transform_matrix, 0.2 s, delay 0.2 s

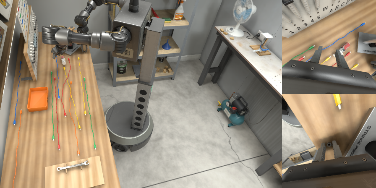R 498 -163 864, 0 0 -100, 94 34 0, 24. L 600 118 974, 45 -12 -88, -26 -97 0, 43. Base. Camera -222 1304 2050, 7 -68 -73, -97 -22 12
right matrix: -0.337 0.942 0.004 0.498 0.942 0.337 -0.001 -0.163 -0.003 0.003 -1.000 0.864; gripper: 0.024
left matrix: 0.855 -0.255 0.451 0.600 -0.224 -0.967 -0.123 0.118 0.468 0.004 -0.884 0.974; gripper: 0.043
base: 0.000 0.000 0.000

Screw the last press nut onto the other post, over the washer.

right matrix: -0.336 0.942 0.007 0.498 0.942 0.336 -0.002 -0.162 -0.004 0.005 -1.000 0.864; gripper: 0.008
left matrix: 0.855 -0.256 0.452 0.600 -0.224 -0.967 -0.123 0.118 0.469 0.004 -0.883 0.973
